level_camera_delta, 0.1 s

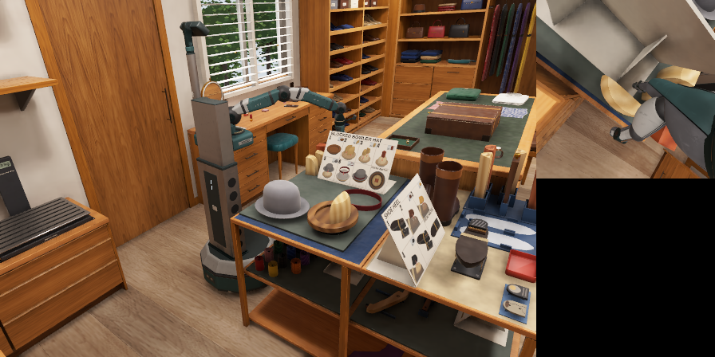R 441 772 2141, 39 80 46, -51 60 -61, 96, tips 15 19 125, 25 133 108, 4 142 112. Base. Camera 1698, -3 42 91, 100 6 0

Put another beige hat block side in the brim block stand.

R501530499500500500500t501498500i500503497m500500500 B500500500
